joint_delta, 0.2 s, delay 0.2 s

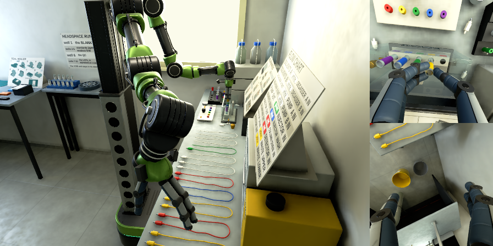R joints 65 58 40 -25 -108 -46, 341 -879 322, 17 -27 -95, 91 -33 26, 126, tips 0 -75 146, 12 74 147, -12 74 147. L joints 6 10 86 -38 -87 -102, 529 334 122, 0 -2 -100, 9 100 -2, 6, tips 0 11 145, 12 -12 146, -12 -12 146. Torso joints 825. Base. Camera 458 -1247 757, -13 87 -47, 99 13 -3

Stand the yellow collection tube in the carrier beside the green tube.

L496498472487522522494t500495498i500503499m500505498 B500500500
